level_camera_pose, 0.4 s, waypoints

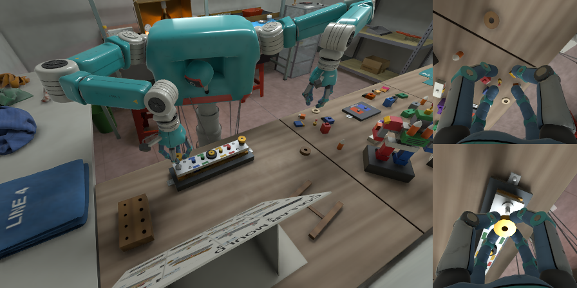R -140 459 438, 1 100 1, -5 -1 100, 23, tips 0 -17 123, 18 0 122, 0 19 123, -18 0 122. L 343 390 632, 0 100 1, -98 0 -19, 31, tips 0 22 123, 22 0 123, 0 -22 123, -22 0 123. Base. Camera 576, -2 68 73, 100 3 0
R465615360501600501495499600023t500500500i500500500m500500500r500500500 L586598408500600501402500481031t500500500i500500500m500500500r500500500 B500500500

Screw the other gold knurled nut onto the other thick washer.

R464616360500600500495500600008t500521488i472500482m500469480r529500481
